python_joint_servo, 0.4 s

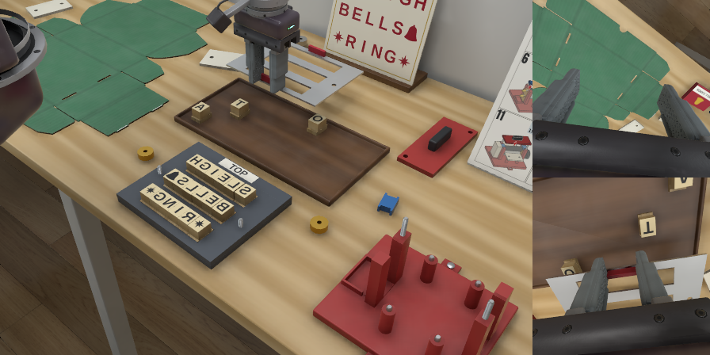R joints 15 64 14 74 0 28 8, 512 -309 882, 0 0 -100, 39 92 0, 35. L joints 1 21 33 89 0 37 -1, 459 198 1052, 0 0 -100, 0 100 0, 94. Torso joints 834. Base. Camera -277 -563 1396, 71 23 -66, 30 -95 -1
right.servo_j([0.261, 1.110, 0.248, 1.285, 0.003, 0.495, 0.140])
right.gripper.move(0.035)
left.servo_j([0.025, 0.367, 0.572, 1.555, -0.001, 0.649, -0.023])
left.gripper.move(0.094)
torso.move(0.834)
base.move(0.000, 0.000, 0.000)

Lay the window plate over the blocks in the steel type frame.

right.servo_j([0.279, 0.880, 0.403, 1.723, -0.033, 0.141, 0.166])
right.gripper.move(0.000)
left.servo_j([0.025, 0.351, 0.622, 1.519, -0.001, 0.650, -0.024])
torso.move(0.838)
